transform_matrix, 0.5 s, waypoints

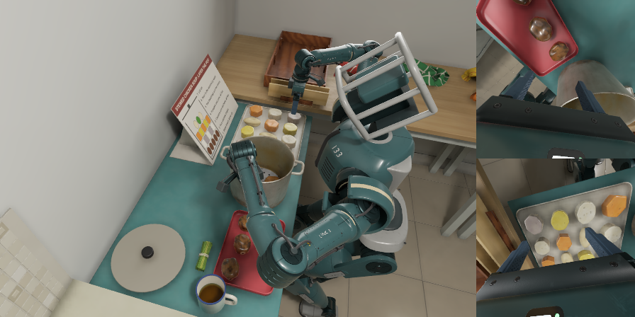R 278 -364 160, 0 0 -100, 0 100 0, 110. L 346 189 184, -14 -11 -98, 63 -77 -1, 84. Base. Camera 252 782 985, 16 -67 -73, -97 -26 3
right matrix: -1.000 0.000 0.001 0.278 0.000 1.000 0.000 -0.364 -0.001 0.000 -1.000 0.160; gripper: 0.110
left matrix: 0.760 0.634 -0.141 0.346 0.625 -0.773 -0.107 0.189 -0.177 -0.007 -0.984 0.184; gripper: 0.084
base: 0.000 0.000 0.000

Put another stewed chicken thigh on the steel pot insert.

right matrix: -1.000 0.000 0.000 0.278 0.000 1.000 0.000 -0.364 0.000 0.000 -1.000 0.160
left matrix: 0.700 0.703 -0.126 0.346 0.692 -0.712 -0.122 0.185 -0.175 -0.002 -0.985 0.043
